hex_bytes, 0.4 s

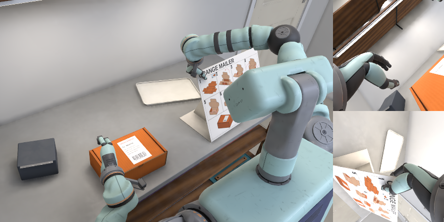R 213 632 995, 75 65 15, -56 49 67, 0, tips 12 31 104, 18 42 105, 3 43 105. L -121 694 627, -34 62 71, 26 79 -56, 40, tips 12 -13 105, 17 -66 105, 3 -66 105. Base. Camera 1669, 7 63 77, 99 -10 0

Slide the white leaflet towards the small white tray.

800800800800800800EBE7F978A80880387880D7FF85C80780080080080080080081A800800800800800800800800800800800800
